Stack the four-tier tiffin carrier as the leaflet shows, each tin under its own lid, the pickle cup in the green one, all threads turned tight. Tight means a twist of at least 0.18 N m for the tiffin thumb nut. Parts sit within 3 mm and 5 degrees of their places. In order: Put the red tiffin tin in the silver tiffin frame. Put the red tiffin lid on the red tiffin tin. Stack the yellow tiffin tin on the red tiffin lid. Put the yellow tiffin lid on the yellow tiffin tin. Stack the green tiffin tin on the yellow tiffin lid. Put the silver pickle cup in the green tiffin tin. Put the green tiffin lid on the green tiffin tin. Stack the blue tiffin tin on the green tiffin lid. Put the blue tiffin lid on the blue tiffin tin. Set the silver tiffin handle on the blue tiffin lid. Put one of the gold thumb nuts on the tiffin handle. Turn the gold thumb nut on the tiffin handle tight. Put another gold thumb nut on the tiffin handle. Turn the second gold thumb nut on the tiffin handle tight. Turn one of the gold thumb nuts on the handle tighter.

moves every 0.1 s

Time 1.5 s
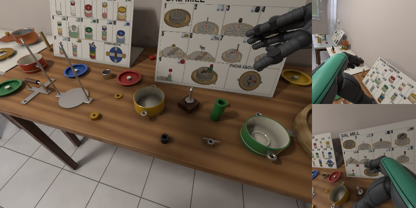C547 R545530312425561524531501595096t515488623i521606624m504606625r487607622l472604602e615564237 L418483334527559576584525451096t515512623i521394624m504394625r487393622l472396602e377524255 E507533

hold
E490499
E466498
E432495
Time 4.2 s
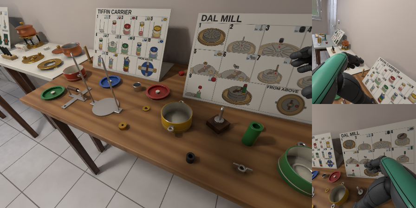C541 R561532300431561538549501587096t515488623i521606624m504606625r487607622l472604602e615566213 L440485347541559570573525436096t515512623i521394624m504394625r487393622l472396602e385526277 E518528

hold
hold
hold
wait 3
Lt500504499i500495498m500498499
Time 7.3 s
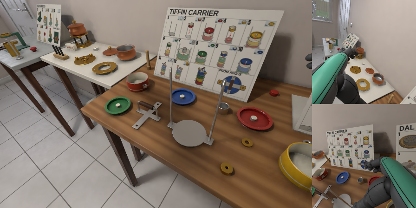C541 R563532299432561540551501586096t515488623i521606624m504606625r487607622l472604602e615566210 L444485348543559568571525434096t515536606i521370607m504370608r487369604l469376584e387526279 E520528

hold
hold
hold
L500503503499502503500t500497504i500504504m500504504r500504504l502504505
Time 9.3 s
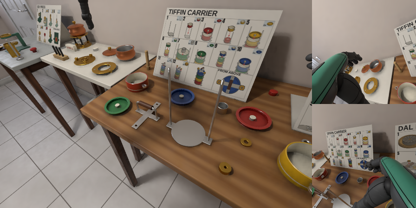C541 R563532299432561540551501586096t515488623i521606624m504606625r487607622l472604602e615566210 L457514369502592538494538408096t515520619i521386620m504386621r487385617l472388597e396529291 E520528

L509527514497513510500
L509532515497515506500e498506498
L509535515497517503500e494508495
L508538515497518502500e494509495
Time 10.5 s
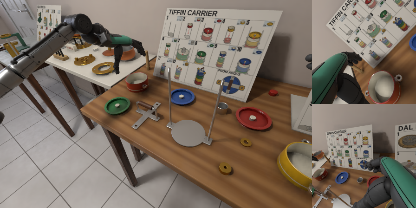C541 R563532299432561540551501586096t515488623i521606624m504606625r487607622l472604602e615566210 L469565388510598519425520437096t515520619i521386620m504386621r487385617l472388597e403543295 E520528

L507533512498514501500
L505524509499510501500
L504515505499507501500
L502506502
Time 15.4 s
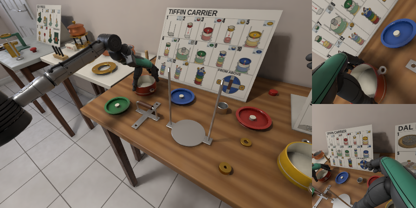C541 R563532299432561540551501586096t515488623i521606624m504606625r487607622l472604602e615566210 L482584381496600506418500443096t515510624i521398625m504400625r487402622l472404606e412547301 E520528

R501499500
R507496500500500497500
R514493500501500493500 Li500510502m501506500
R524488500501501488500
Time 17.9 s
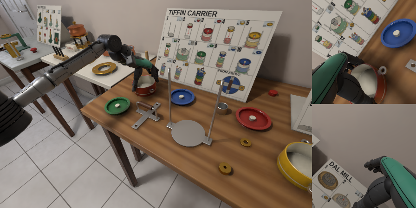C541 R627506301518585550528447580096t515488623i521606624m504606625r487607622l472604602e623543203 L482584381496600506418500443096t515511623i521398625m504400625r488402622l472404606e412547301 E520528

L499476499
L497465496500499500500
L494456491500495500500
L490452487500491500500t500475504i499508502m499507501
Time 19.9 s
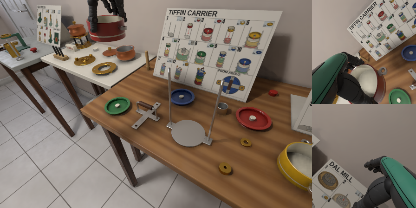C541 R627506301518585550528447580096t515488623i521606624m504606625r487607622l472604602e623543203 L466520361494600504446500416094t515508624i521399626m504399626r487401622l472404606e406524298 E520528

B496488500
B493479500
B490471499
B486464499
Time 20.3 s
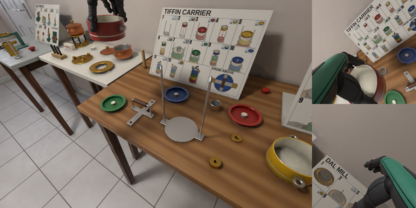C541 R627506301518585550528447580096t515488623i521606624m504606625r487607622l472604602e623543203 L466520361494600503446500416094t514508624i521399626m504399626r487401621l472404606e406524297 E520528

B484459499
B483454499
B483451499
B482450499
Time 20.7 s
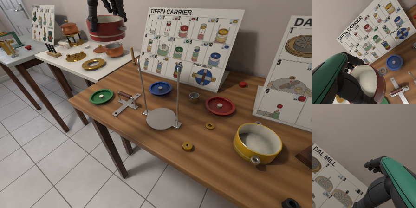C541 R627506301518585550528447580096t515488623i521606624m504606625r487607622l472604602e623543203 L466520361494600503446500416094t514508624i521399626m504399626r487401621l472404606e406524298 E520528

Lt500478503i500505501r501504501 B481450499
B482451499
B483454499
B485460499
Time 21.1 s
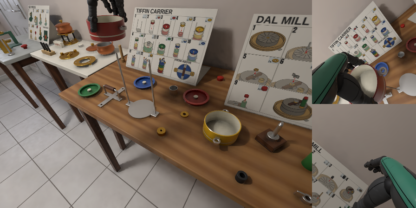C541 R627506301518585550528447580096t515488623i521606624m504606625r487607622l472604602e623543203 L466519361494600504446500416094t515508624i521399626m504399626r488401622l472404606e406524298 E520528

B488466499
B490473499
B493481500
B496489500
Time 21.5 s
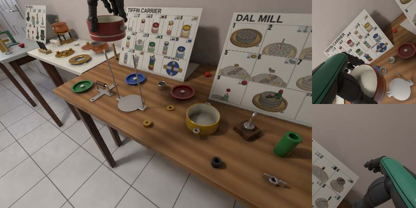C541 R627506301517585550528447580096t515488623i521606624m504606625r487607622l472604602e623543203 L466519361493600504446500416094t515508624i521399626m504399626r488401622l472404606e406524297 E520528

Lt501478503i499505501
hold
hold
hold
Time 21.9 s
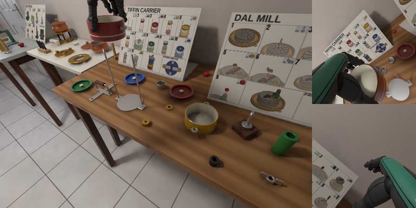C541 R627506301518585550528447580096t515488623i521606624m504606625r487607622l472604602e623543203 L466520361494600503446500416094t516508624i521398625m504399626r488401622l472404606e406524297 E520528

hold
L501510499
L501522499
L501524499
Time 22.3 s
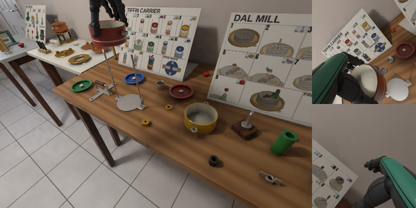C541 R627506301518585550528447580096t515488623i521606624m504606625r487607622l472604602e623543203 L467524361494600504446500416094t516508624i521398625m504399626r488401622l472404606e404526297 E520528

L501519499
L501510499
L500503499
hold
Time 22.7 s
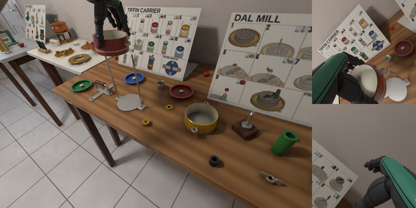C541 R627506301518585550528447580096t515488623i521606624m504606625r487607622l472604602e623543203 L467530361494600504446500416094t516508624i521398625m504399626r488401622l472404606e402529296 E520528

hold
Lt499479503i500505501
L501501499501500499500
L502503499501500498500
L501505499501500497500
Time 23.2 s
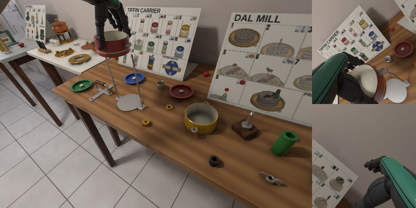C541 R627506301518585550528447580096t515488623i521606624m504606625r487607622l472604602e623543203 L467531360496600505446501416094t516508624i521399626m504399626r488401622l472404606e401529295 E520528

L501505499500500497500
L501505499500500497500
L501504499501501497500
L501505499501501497500t498479503
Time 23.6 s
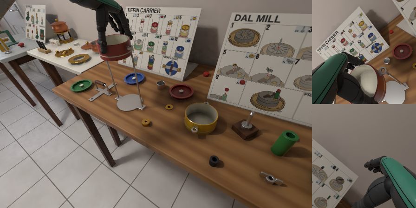C541 R627506301518585550528447580096t515488623i521606624m504606625r487607622l472604602e623543203 L468533360500600505446504416094t516508624i521399626m504399626r488401622l472404606e399531293 E520528

L501505499
L501505499500500498500
L501505499t499479503
L500505499m499510501
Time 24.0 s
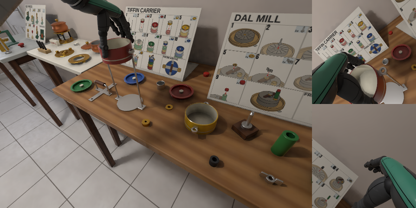C541 R627506301518585550528447580096t515488623i521606624m504606625r487607622l472604602e623543203 L469536360503600505446506416094t515508624i521399626m504399626r488401622l472404606e398532292 E520528

L500505500
L500505500
L500505500
L500505499
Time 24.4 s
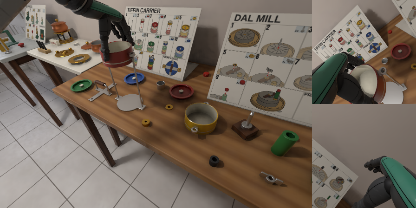C541 R627506301518585550528447580096t515488623i521606624m504606625r487607622l472604602e623543203 L469538360502600505446506416094t515508624i521399626m504399626r488401622l472404606e397533291 E520528

L500504499
L500504499
hold
L500501500
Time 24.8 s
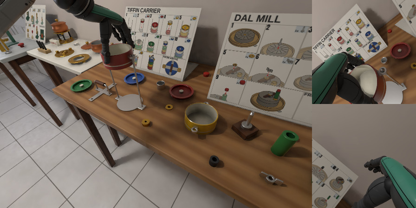C541 R627506301518585550528447580096t515488623i521606624m504606625r487607622l472604602e623543203 L469540360502600505446506416094t515508624i521399626m503399626r488401622l472404606e396533291 E520528

hold
hold
L500510499
L500523499
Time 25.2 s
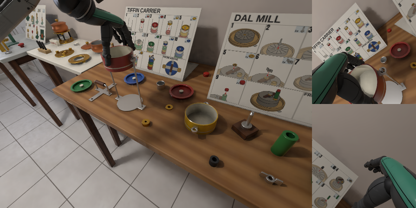C541 R627506301518585550528447580096t515488623i521606624m504606625r487607622l472604602e623543203 L469543360502600505446506416094t515508624i521399626m503399626r488401622l472404606e396534290 E520528

L499534500
L499538500t501479503m501510500r500503501
L499541499
L500541499e491504490
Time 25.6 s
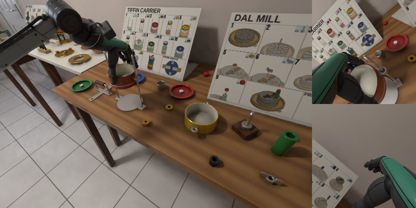C541 R627506301518585550528447580096t515488623i521606624m504606625r487607622l472604602e623543203 L468560360502600505446506416094t515508624i521399626m504399626r487401622l472404606e392537286 E520528

L500541499
L500539500
L500535499
L500529499
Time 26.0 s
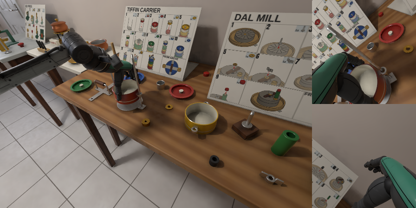C541 R627506301518585550528447580096t515488623i521606624m504606625r487607622l472604602e623543203 L468576360502600505446506416094t516508624i521399626m504399626r487401622l472404606e390539283 E520528

L500519499
L500511500
L500507500
L500506500t499479503m500510500r500502500
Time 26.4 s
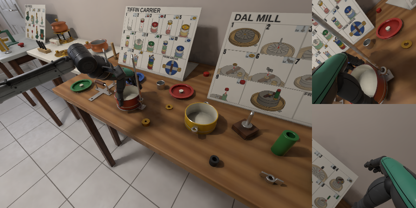C541 R627506301518585550528447580096t515488623i521606624m504606625r487607622l472604602e623543203 L468582360502600505446506416094t516508624i521399626m504400626r487401622l472404606e389541283 E520528

L500503500
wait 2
Lt499484503i500504501m500507500
Lt500495501i500501500m500502500r500501500
Lt501500500i500499500m500499500r500499500
Lt500501500i500498499m500499500r500498500l500499499
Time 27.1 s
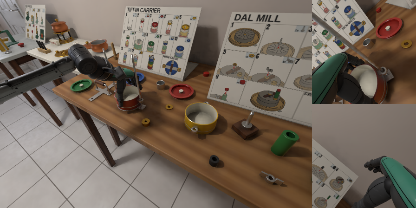C541 R627506301518585550528447580096t515488623i521606624m504606625r487607622l472604602e623543203 L469582360502600505446506416096t516510624i521398626m504398626r487400622l472404606e389541283 E520528

L499501499i500497499m500498500r500497500l500498499
Lt500501500i500497499m500498500r500497500l500497499
Lt500503499i500493497m500494499r500493499l500494497
Lt500511495i500489494m500490496r500489496l500490494
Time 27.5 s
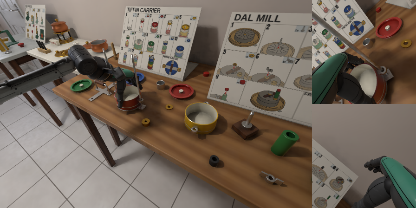C541 R627506301518585550528447580096t515488623i521606624m504606625r487607622l472604602e623543203 L468582360502600505446506416096t516513623i521395624m504394625r487394622l472399604e389541283 E520528

Lt499510495i500486491m500492496l500491494
Lt499506497i500489493r500494497l499492495
Lt501500499i500498498l499494496
Lt501499500i500503502
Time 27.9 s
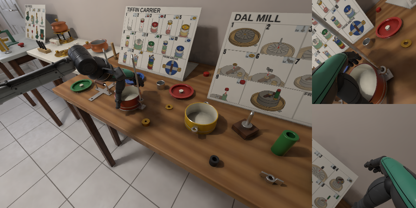C541 R627506301518585550528447580096t515488623i521606624m504606625r487607622l472604602e623543203 L468582360502600505446506416096t516521619i521384618m504387622r487386618l472390599e389541283 E520528

Lt501499500
Lt500499500
Lt499499500
Lm500499500
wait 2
L500499500
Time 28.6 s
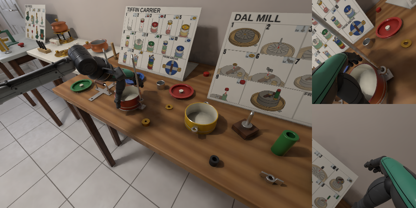C541 R627506301518585550528447580096t515488623i521606624m504606625r487607622l472604602e623543203 L468582360502600505446506416096t515519619i521387620m504386622r487386618l472389598e389541283 E520528

L500496500
L500492500
L500487500
L500483500
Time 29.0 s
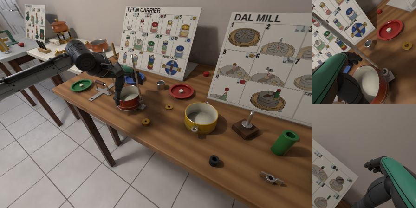C541 R627506301518585550528447580096t515488623i521606624m504606625r487607622l472604602e623543203 L468578360502600506446506416096t515519619i521387620m504386622r487386618l472389598e389540283 E520528

L500483500
L500485499
L500491500
L500496500
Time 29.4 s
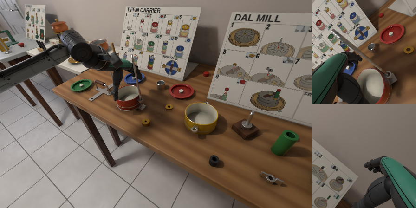C541 R627506301518585550528447580096t515488623i521606624m504606625r487607622l472604602e623543203 L468573360502600506446506416096t515519619i521387620m504386622r487386618l472389598e390539283 E520528

hold
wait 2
Li501501501m500501500r501502500
Lt500498502i502503502m501502501r500523503l501507504
Lt500495503i502505503m502505502r501555491l503537509
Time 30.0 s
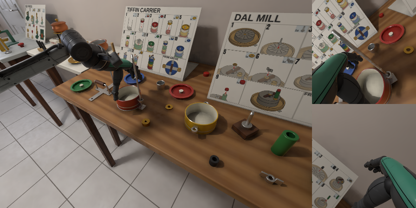C541 R627506301518585550528447580096t515488623i521606624m504606625r487607622l472604602e623543203 L468573360502600505446506416096t515518620i522389622m504388622r487403620l472395601e390539284 E520528

Lt500494503i502506503m502506503r502566461l506565489
Lt500495502r502543451l506559460
Lr502515462l504530457
Ll501505477
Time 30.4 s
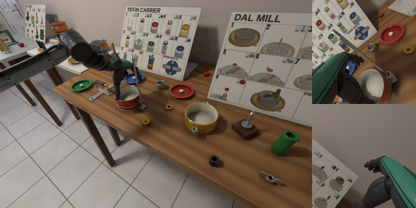C541 R627506301518585550528447580096t515488623i521606624m504606625r487607622l472604602e623543203 L468573360502600505446506416096t515512623i524394624m506393625r490459572l479462569e390539283 E520528

hold
Lr500500498l501500498
hold
Ll500500498
Ll500500498
hold
hold
Ll500499499
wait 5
L500498500t500498501i500502501m500501500
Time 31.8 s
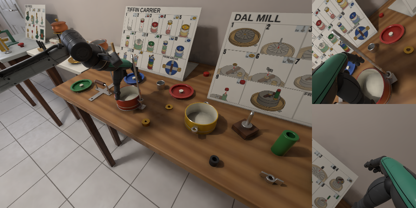C541 R627506301518585550528447580096t515488623i521606624m504606625r487607622l472604602e623543203 L468573360502600505446506416096t515512623i524394624m506393625r490459566l479461560e390539284 E520528

L500486500t500488501i500510501m500507500
L501472500t500483501i500515501m500512500
L504459498i500512500m500513500
L508451497501500500500t500489500i500510500m500513500e509490511
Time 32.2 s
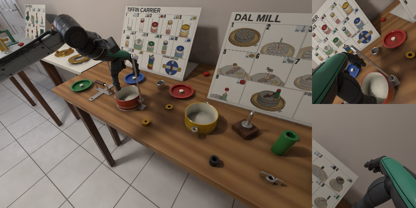C541 R627506301518585550528447580096t515488623i521606624m504606625r487607622l472604602e623543203 L469563360502600506446506416075t515497624i524409625m506405625r490459566l479461560e391538285 E520528

L515452495504498499500t500488500i500512500m500512500
L522458492508496498500t500487500i500512500m500512500
L531468488512494496500t500489500i500511500m500512500
L539476486514492495500t500491500i500511500m500512500
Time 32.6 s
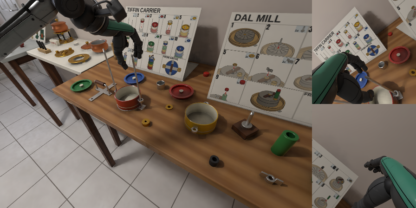C541 R627506301518585550528447580096t515488623i521606624m504606625r487607622l472604602e623543203 L478545357505598517451517414046t515482624i524423626m506421625r490459566l479461560e396535290 E520528

L545489484512491496500t500493500i500505500m500510500
L548502484508492498500t500498500i500505500m500505500
L547514486501492500500t500498500m500503500e539503526
L545524489494492502500t501497499i500504499e544502525
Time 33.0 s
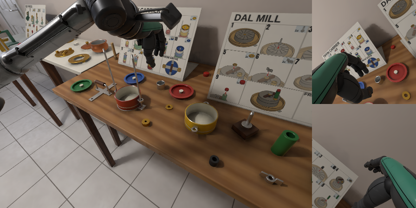C541 R627506301518585550528447580096t515488623i521606624m504606625r487607622l472604602e623543203 L498545351505596528463528412032t515477624i524431626m506430625r490459566l479461560e408536300 E520528

L541531497490492503500t500499500i500501500
L536537504489492504500t500497500i500502500m500502500
L529539515494492503500t501492498i499504499m500504498r500500497l500500498
L523538524499492501500t500501500i500499500m501500500r500501500l501500500
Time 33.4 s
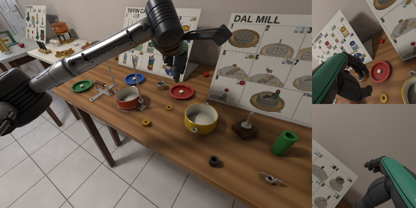C541 R627507301518585550528447580096t515488623i521606624m504606625r487607622l472604602e623543203 L514560353498599515473514405024t515472624i523434625m506433625r490459565l478461559e427540308 E520528

L516536531502492500500t500503501m500498501r500500501
L510532533503493500500l500500501e517509503
L506524528503495499500
L503516521502496499500
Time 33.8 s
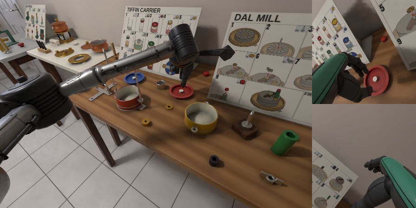C541 R627506301518585550528447580096t515488623i521606624m504606625r487607622l472604602e623543203 L519572364496598517482516403029t515475624i524432625m506431625r490460566l479461560e436544309 E520528

L500507512
hold
hold
hold
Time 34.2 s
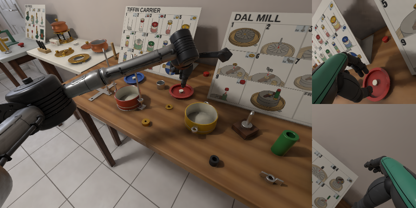C541 R627506301518585550528447580096t515488623i521606624m504606625r487607622l472604602e623543203 L519575368496598518485517403029t515475625i524432625m506431625r490460566l478461560e437545309 E520528

L500508504496500501500
L500516507492500502500
L499519509489500502500
L499518509490501502500
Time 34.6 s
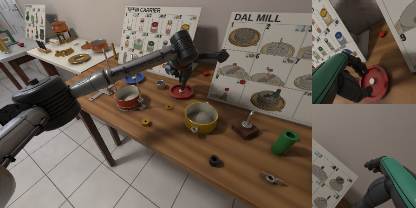C541 R627506301518585550528447580096t515488623i521606624m504606625r487607622l472604602e623543203 L519580370494599510485509402029t515475625i524432625m506431625r490460566l478461560e440546309 E520528

L499518506493501501500
L500516502
L500512501
L500508500
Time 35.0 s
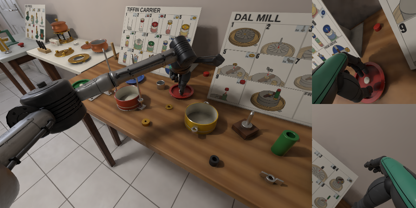C541 R627506301518585550528447580096t515488623i521606624m504606625r487607622l472604602e623543203 L519587372493600501484500401029t515475625i524432625m506431625r490460566l478461560e442548309 E520528

L500504500
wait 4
L499501500
Li500499500
hold
L500501500t499500500
hold
Lt500497500i500502500m500503500
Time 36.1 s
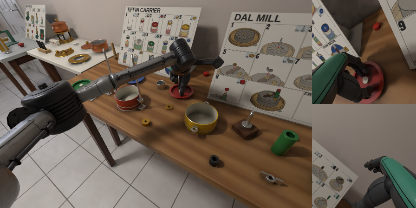C541 R627506301518585550528447580096t515488623i521606624m504606625r487607622l472604602e623543203 L519589372493600502484501401029t515475625i524431625m506431625r490460566l478461560e442548309 E520528

Lt500494500i500504500m500505500
Li500505500m500505500
Lt500494500i500505500m500505500
Lt500495500i500505500m500505500
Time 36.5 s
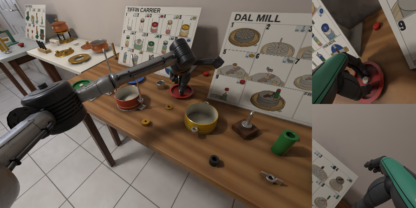C541 R627506301518585550528447580096t515488623i521606624m504606625r487607622l472604602e623543203 L519589372493600502484501401019t515471625i524436625m506436626r490460566l478461560e442548309 E520528

Lt500494500i500505500m500501500
Lt500494499i500505500
Lt500493499i500505500
Lt500498499i500501499m500502499
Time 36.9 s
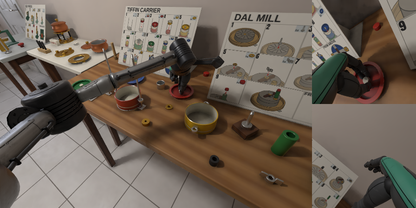C541 R627506301518585550528447580096t515488623i521606624m504606625r487607622l472604602e623543203 L519589372493600502484501401012t515466625i524441626m506437626r490460566l478461560e442548309 E520528

Lt501494498i499502499m500504498r500500499l501500499
Lt501490497i499504498m500506498r500500497l501500497
hold
Lr500500497l501500497
Lr500500497
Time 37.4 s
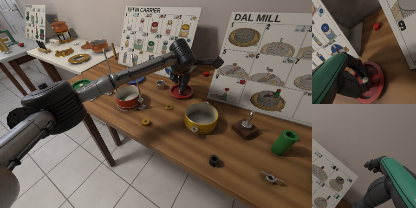C541 R627506301518585550528447580096t515488623i521606624m504606625r487607622l472604602e623543203 L519589372493600502484501401010t515465624i524441625m506438626r490460563l479461557e442548309 E520528

L500502500r500500497l500500498
Lr500500497l500500498
hold
Lr500499497l500499498
hold
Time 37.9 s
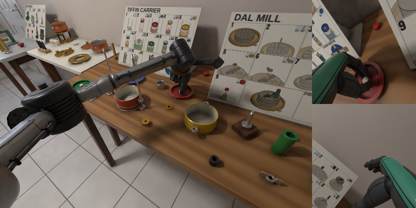C541 R627506301518585550528447580096t515488623i521606624m504606625r487607622l472604602e623543203 L519589372493600502484501401010t515465624i524441625m506438626r490460559l479460554e442549309 E520528

L500499500
L500496500r499499498l500499498
L500490500
L499477499
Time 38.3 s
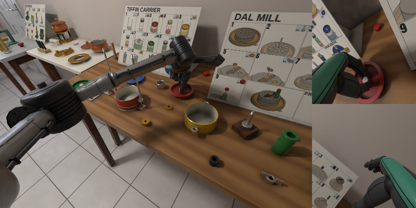C541 R627506301518585550528447580096t515488623i521606624m504606625r487607622l472604602e623543203 L518586372493600502484500401010t515465624i524441625m506438626r490458556l478459551e442548309 E520528

L498465499r500498499l500499500
L494454499
L489449498
L483448496e490477502
